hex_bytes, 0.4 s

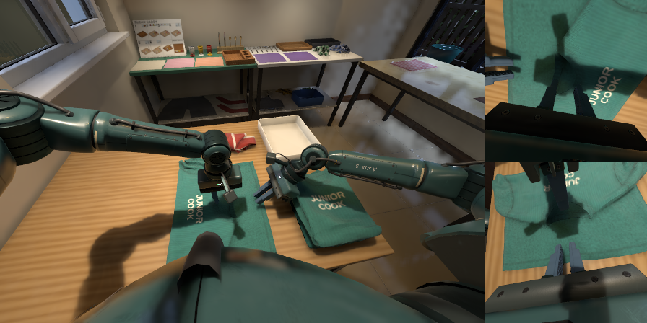R 52 472 297, -64 76 -11, -19 -1 98, 14. L -59 462 288, 1 100 1, -99 1 -17, 31. Base. Head -10 46. Camera 1312, 0 72 69, 100 0 0

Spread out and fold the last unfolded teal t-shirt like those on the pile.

7EF83081E80882D83AE088188048277F680D816AFB800800800800800
